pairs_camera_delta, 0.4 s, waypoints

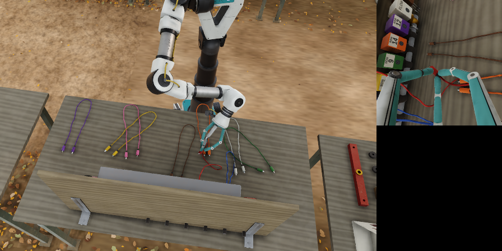R 77 115 1497, -49 82 29, 40 -8 91, 12, tips 0 -22 199, 8 -1 197, -7 0 197. Base. Camera 1426, 5 -53 -85

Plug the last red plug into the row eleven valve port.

position x=+117 y=+12 z=-9 rotation rx=+0.6 ry=-7.1 rz=-12.2 grip=+5 thumb thumb_x=+0 thumb_y=+0 thumb_z=+0 index index_x=-18 index_y=-2 index_z=-7 middle middle_x=+19 middle_y=-2 middle_z=-7 | base forward=+0 left=+0 turn_left=+0.0
